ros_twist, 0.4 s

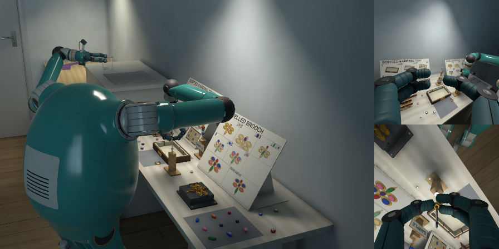R 403 -56 155, 1 0 -100, -38 93 0, 3, tips 0 -12 130, 12 7 130, -12 10 130. L 471 410 436, 47 -88 -8, -88 -47 11, 21, tips 0 20 129, 12 -18 130, -12 -18 130. Base. Camera -928 -1116 846, 76 56 -34, 60 -80 2

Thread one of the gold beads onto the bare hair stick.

right_twist: {linear: {x: 0.001, y: 0.001, z: -0.070}, angular: {x: 0.00, y: 0.00, z: 0.00}}
right_gripper: {position: 0.001}
right_thumb: {thumb_x: 0.000, thumb_y: 0.000, thumb_z: 0.000}
right_index: {index_x: 0.000, index_y: 0.000, index_z: 0.000}
right_middle: {middle_x: 0.000, middle_y: 0.000, middle_z: 0.000}
left_twist: {linear: {x: 0.000, y: 0.000, z: 0.000}, angular: {x: 0.00, y: 0.00, z: 0.00}}
left_gripper: {position: 0.021}
left_thumb: {thumb_x: 0.000, thumb_y: 0.000, thumb_z: 0.000}
left_index: {index_x: 0.000, index_y: 0.000, index_z: 0.000}
left_middle: {middle_x: 0.000, middle_y: 0.000, middle_z: 0.000}
cmd_vel: {linear: {x: 0.000, y: 0.000}, angular: {z: 0.000}}
